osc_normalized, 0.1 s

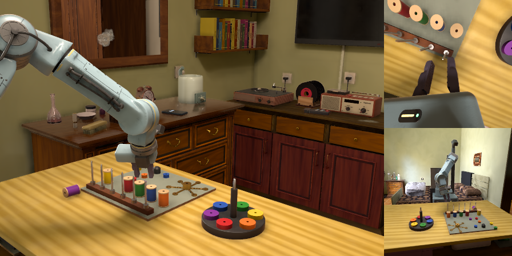R 617 2 128, 35 22 -91, 56 -83 1, 28. Base. Camera -86 -806 527, 71 66 -25, 68 -73 1

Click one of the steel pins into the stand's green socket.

[0.000, 0.000, 0.000, 0.000, 0.000, 0.000, 0.22, 0.000, 0.000, 0.000]
